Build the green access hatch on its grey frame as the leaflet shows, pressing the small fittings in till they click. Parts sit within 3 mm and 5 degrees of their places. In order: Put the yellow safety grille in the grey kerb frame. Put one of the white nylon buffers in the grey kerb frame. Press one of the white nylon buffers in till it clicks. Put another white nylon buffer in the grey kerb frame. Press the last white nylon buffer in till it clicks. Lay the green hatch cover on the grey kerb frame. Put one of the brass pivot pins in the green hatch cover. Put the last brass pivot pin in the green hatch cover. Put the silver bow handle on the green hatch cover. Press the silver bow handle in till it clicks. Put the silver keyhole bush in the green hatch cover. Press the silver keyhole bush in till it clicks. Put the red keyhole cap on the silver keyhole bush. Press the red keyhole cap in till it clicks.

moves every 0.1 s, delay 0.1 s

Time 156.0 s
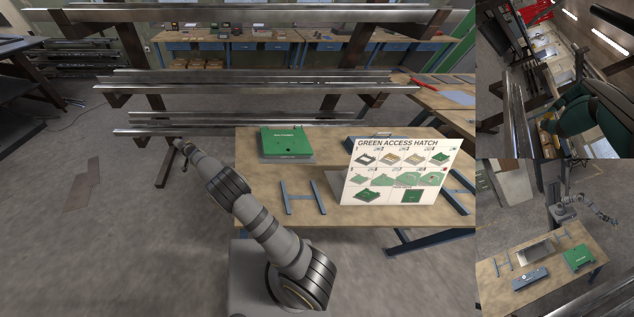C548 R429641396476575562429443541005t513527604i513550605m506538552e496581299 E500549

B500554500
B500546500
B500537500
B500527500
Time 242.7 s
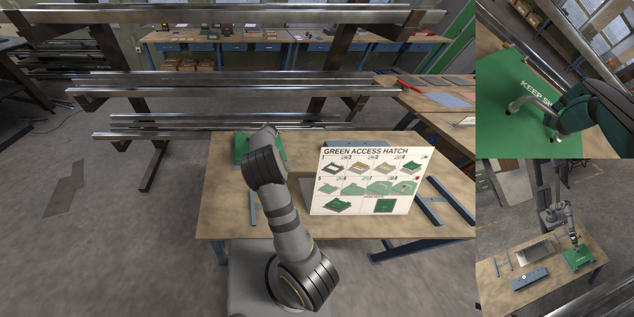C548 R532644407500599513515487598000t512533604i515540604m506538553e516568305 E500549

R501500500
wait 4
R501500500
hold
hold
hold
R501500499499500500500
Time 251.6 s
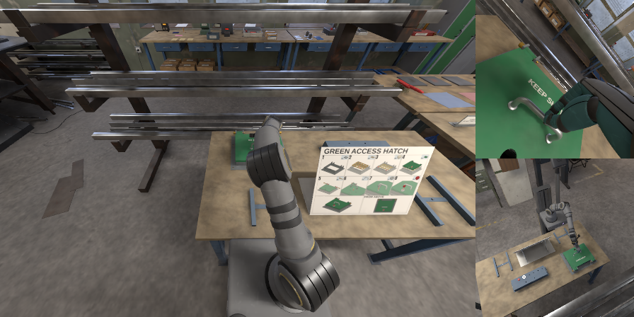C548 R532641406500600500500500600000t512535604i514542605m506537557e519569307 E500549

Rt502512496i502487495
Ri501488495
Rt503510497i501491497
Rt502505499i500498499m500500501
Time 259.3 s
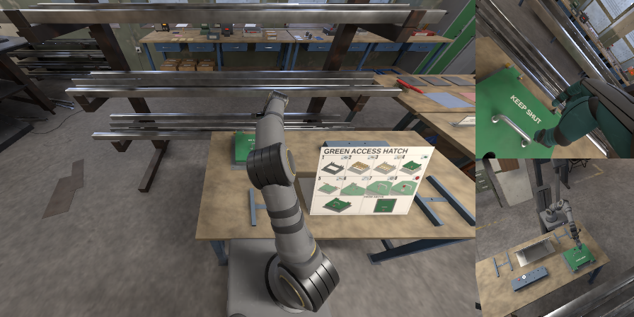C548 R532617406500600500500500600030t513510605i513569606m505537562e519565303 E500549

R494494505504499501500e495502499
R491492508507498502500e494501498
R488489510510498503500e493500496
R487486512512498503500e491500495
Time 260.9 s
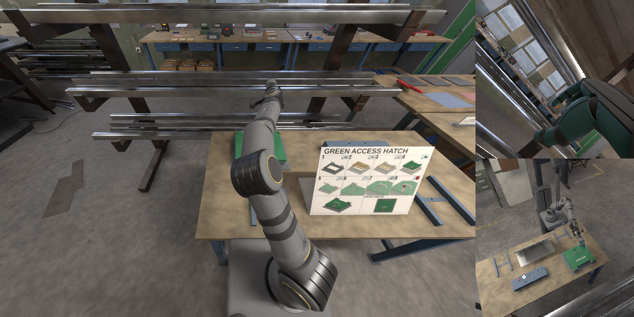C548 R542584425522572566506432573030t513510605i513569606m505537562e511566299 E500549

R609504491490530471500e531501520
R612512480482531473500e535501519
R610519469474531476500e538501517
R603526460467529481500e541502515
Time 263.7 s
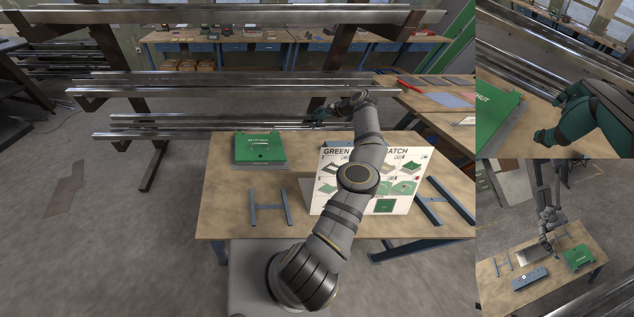C548 R592611406458590505508499600030t513510605i513569606m505537562e580588309 E500549

R530493483502508513500e516505486
R523495486502506510500
R515497490501504507500
R508498495
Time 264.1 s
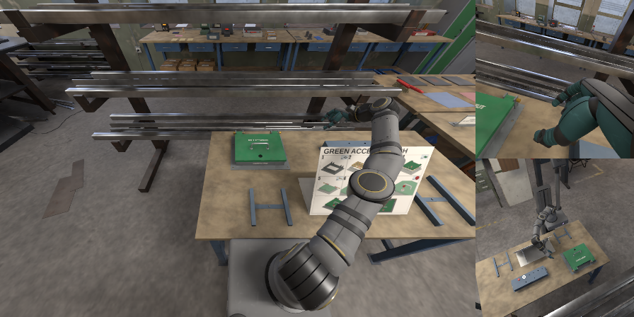C548 R601609400445583511517498599030t513510605i513569606m505537562e586590304 E500549

R504499498
hold
hold
hold
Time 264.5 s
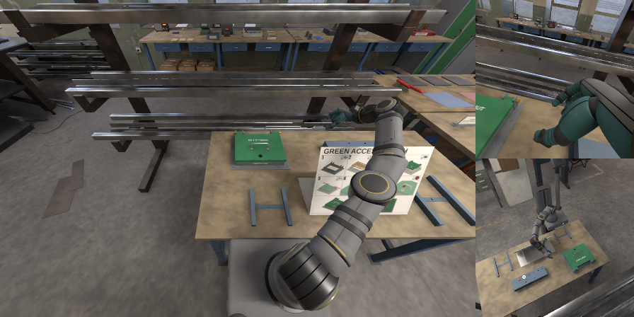C548 R603608399444582512518498598030t513510605i513569606m505537562e587590303 E500549

hold
hold
R499499500
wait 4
B500495500
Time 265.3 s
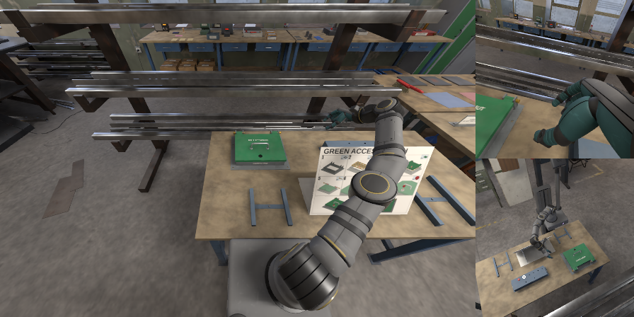C548 R603608399444582512518498598030t513510605i513569606m505537562e587590303 E500549

B500485500
B500473500
B500463500
B500455501
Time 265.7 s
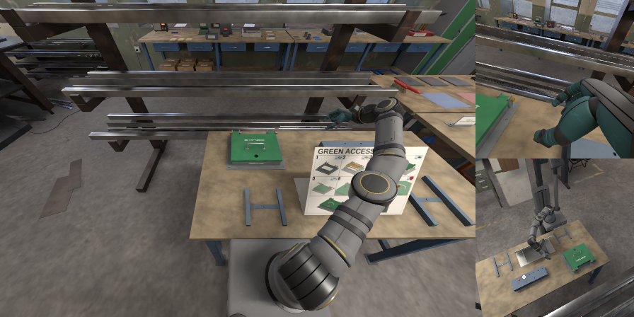C548 R603608399444582512518498598030t513510605i513569606m505537562e586590303 E500549

B500447501
B500440501
B500436501
B500434501
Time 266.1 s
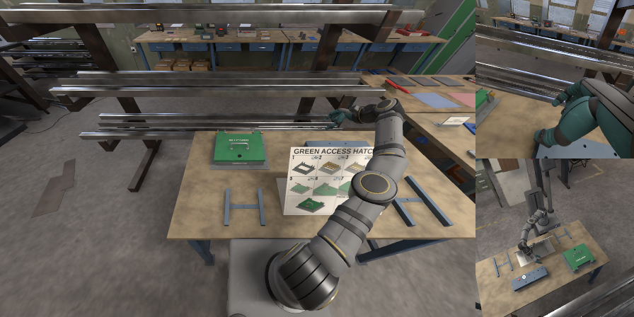C548 R603608399444582512518498598030t513510605i513569606m505537562e584590303 E500549

B500433500
B500433500
B500436501
B501441501
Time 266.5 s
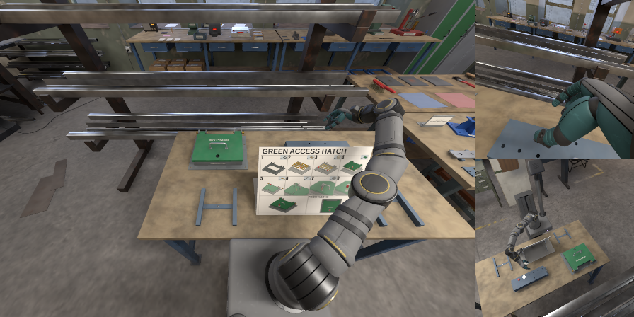C548 R603608399444582512518498598030t513510605i513569606m505537562e583590303 E500549

B500448501
B500456501
B500465500
B500475500
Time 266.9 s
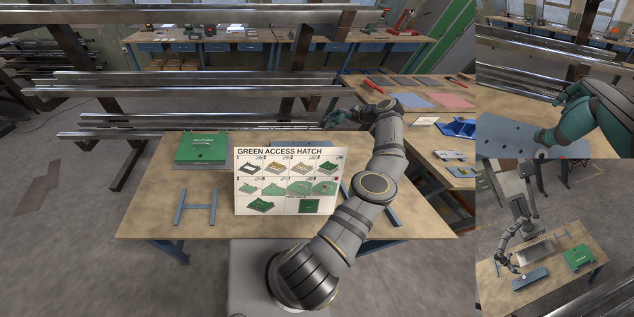C548 R603608399444582512518498598030t513510605i513569606m505537562e585590303 E500549

B500486500
R497499500
hold
hold
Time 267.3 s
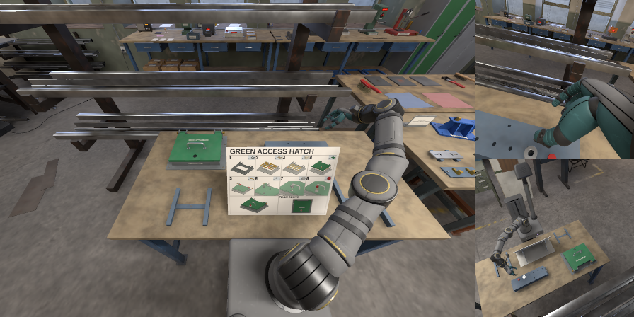C548 R603608399444582512518498598030t513510605i513569606m505537562e587590303 E500549

hold
R500511500
R500523500
R500540500
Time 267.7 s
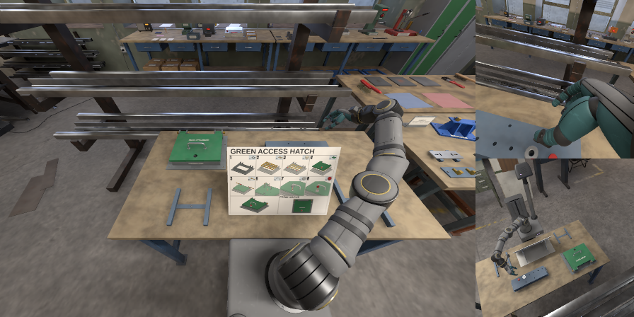C548 R603610399444582512518498598030t513510605i513569606m505537562e588590302 E500549

R500552500
R500560500
R500560499
R500553499
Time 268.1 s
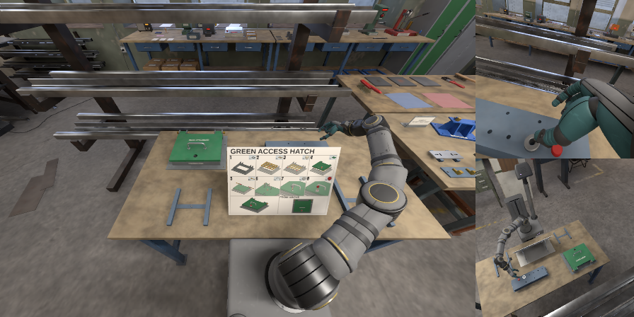C548 R603627400444582512518498598030t513510605i513569606m505537562e593595298 E500549

R500543500
R500527500
hold
hold
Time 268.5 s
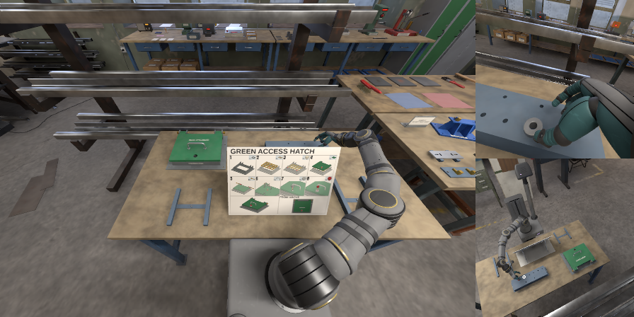C548 R603640399444582512518498598030t513510605i513569606m505537562e595601296 E500549

hold
hold
R497504501
R494510502
R490517503
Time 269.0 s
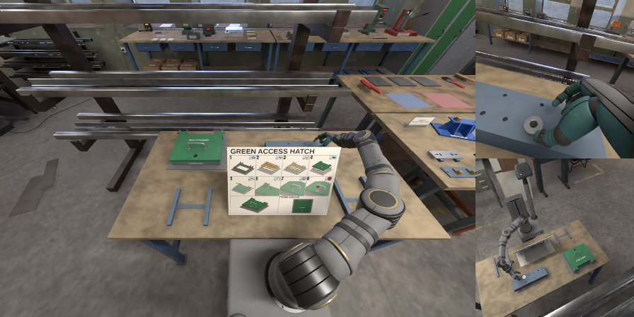C548 R603641399444582512518498598030t513510605i513569606m505537562e595601296 E500549

R487521503e503510498
R487521503
R489518503
R493513502500501499500
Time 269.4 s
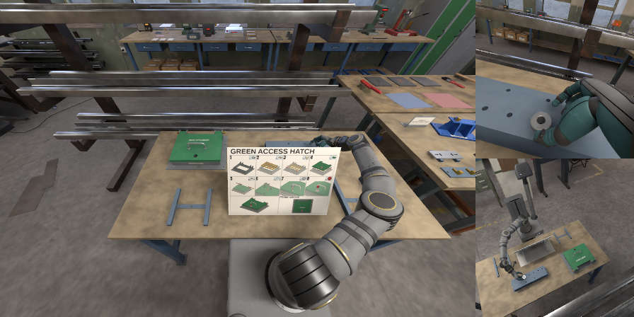C548 R599647400444582512518498598030t513510605i513569606m505537562e596604295 E500549

R495508501
R497504501
R498501500500500500500
hold
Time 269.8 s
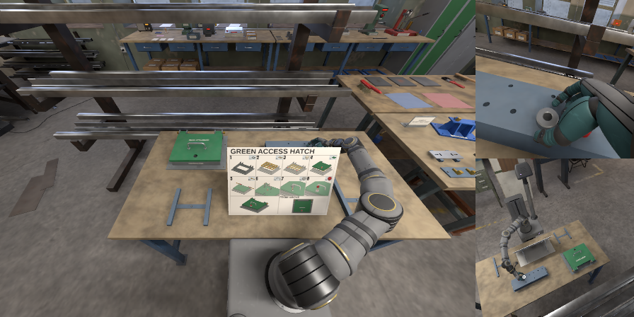C548 R597651401444582512519498598030t513510605i513569606m505537562e596605295 E500549

R500500500
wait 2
Rt500505500i500495500
hold
Rt500505500
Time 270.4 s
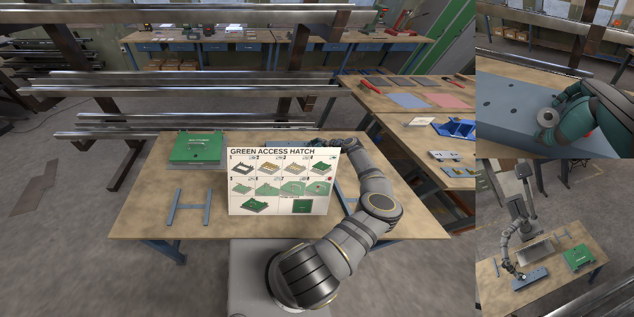C548 R597651401444582512519498598030t513511605i513568606m505537562e596605295 E500549

Rt500505500i500494500
Rt500499500i500494500
Rt500499500i500494500
Ri500494500
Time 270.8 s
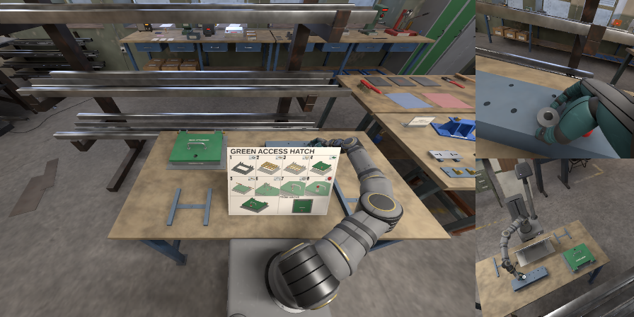C548 R597651401444582512519498598023t513514605i513561606m505537562e596605295 E500549

Rt500505499i500496499
Rt500506499i500495499m500499498
Rt500507499i500494498m500500497
Ri501494499
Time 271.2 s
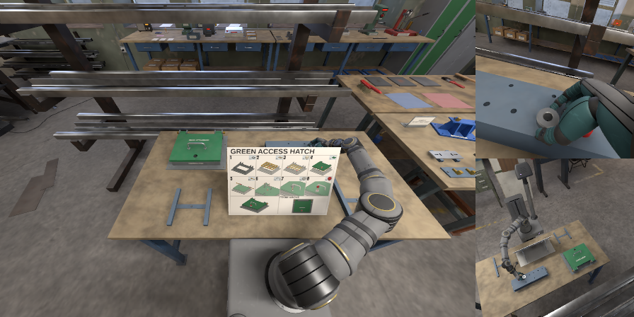C548 R597651401444582512519498598022t512513605i513559606m505537561e596605295 E500549

Rm500500497
Ri501495499
hold
Rm500500499
hold
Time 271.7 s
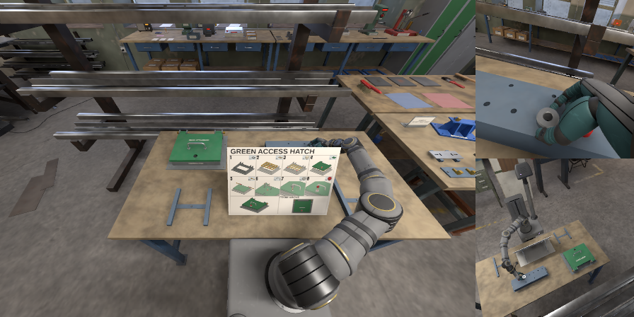C548 R597651401444582512519498598022t512513605i513559605m505537558e596605295 E500549

hold
Rt501507499
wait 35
R500501501
R500502500
R500504500
hold
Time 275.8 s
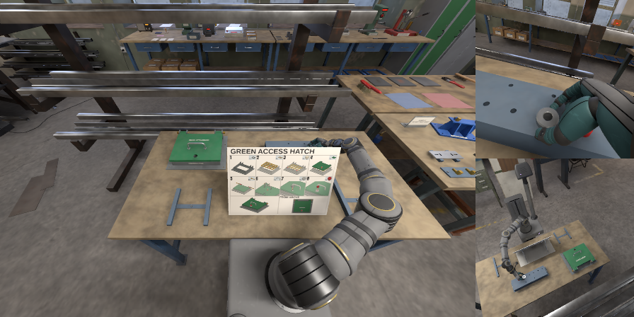C548 R597651401444582512519498598022t513513605i513559605m506537557e596605295 E500549

R499505501
hold
hold
R499504500
R499502500
R499501500
hold
R499500500
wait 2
Rt501511499i501490498
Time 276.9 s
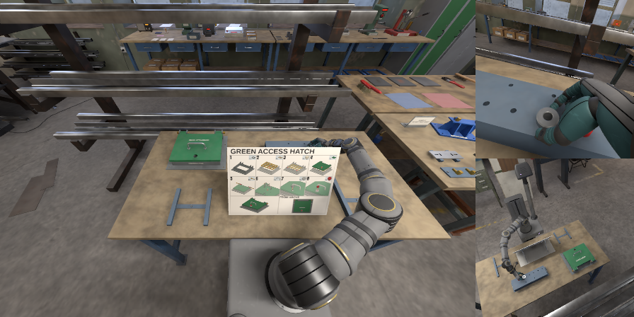C548 R597651401444582512519498598022t513513604i513559605m506537557e596605295 E500549

Rt501513498i501488497m500500498
Rt501512499i501490498
Rt501513498i501489498m500500497
Rt501514498i501488497
Rt502516497i502486496m500500498
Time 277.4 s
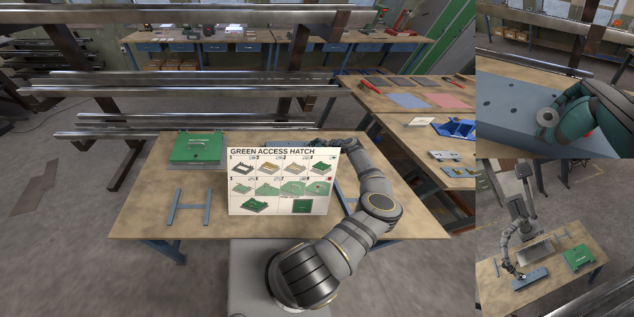C548 R597651401444582512519498598022t512514605i513559605m506537555e596605295 E500549

Rt502518497i502484496m500501498
Rt502520496i502483495
Rt502523495i502481494
R500499500
R500498500
R500497500
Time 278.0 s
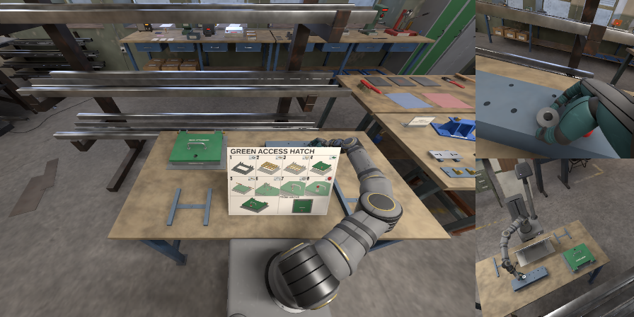C548 R597651401444582512518498598022t512514605i512558605m506538553e596605295 E500549

R500496500
R501495500
Rt504522495
R500498500t502514497i503484496
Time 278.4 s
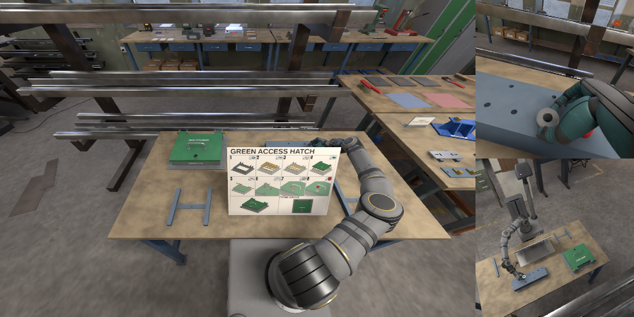C548 R597650401444582512519498598017t512518604i512557605m506538553e596604295 E500549

Rt500513496i503485495
Rt500514496i503484495
Rt500515496
hold
